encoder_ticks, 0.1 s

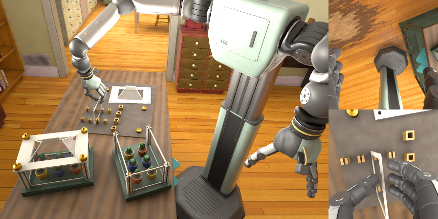R joints 93 50 -132 66 -68 23 -27, 488 -497 126, -25 2 -97, -67 72 19, 13, tips 0 -16 145, 23 15 147, 0 14 147, -23 15 147. L joints 145 60 -140 116 -80 22 -110, 448 382 378, -1 0 -100, 40 -92 0, 126, tips 0 76 145, 23 -74 147, 0 -74 147, -23 -74 147. Torso joints 925. Base. Camera 931 440 847, -56 -56 -61, -74 67 6
3110,2611,551,2801,1270,2305,1737,13,0,-16,145,23,15,147,0,14,147,-23,15,147,3692,2736,454,3366,1140,2293,795,126,0,76,145,23,-74,147,0,-74,147,-23,-74,147,925,0,0,2048

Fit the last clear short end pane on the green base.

3079,2614,589,2784,1260,2288,1723,13,0,-16,145,23,15,147,0,15,147,-23,14,147,3694,2735,454,3366,1138,2294,795,126,0,76,145,23,-74,147,0,-74,147,-23,-74,147,924,0,0,2048
